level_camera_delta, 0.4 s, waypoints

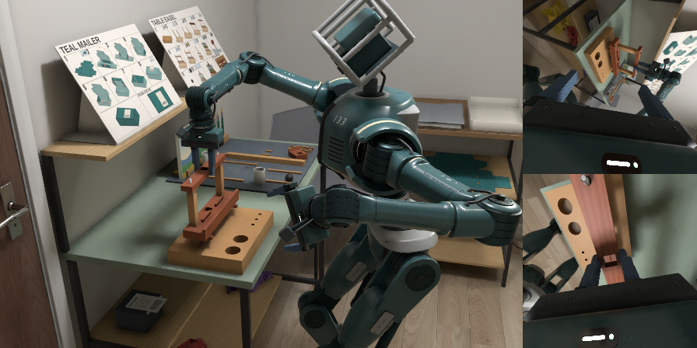R -177 602 1450, 0 100 -1, -95 0 30, 34. L 28 563 1058, -50 49 71, -27 -87 41, 110. Base. Camera 835, -1 39 92, 100 3 0

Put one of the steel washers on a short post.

R500498501500500500514 L500500500500500500500 B500500500
